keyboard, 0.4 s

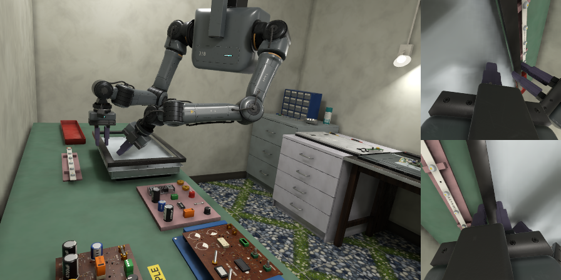R -400 322 1070, 0 100 0, 88 0 47, 23. L -310 339 1030, -63 77 13, -75 -64 16, 0. Base. Camera 414, 3 24 97, 99 -11 0

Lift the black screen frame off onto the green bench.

R> a30 r7 w63 x23 L> d15 r51 w13 q2 j3 z21
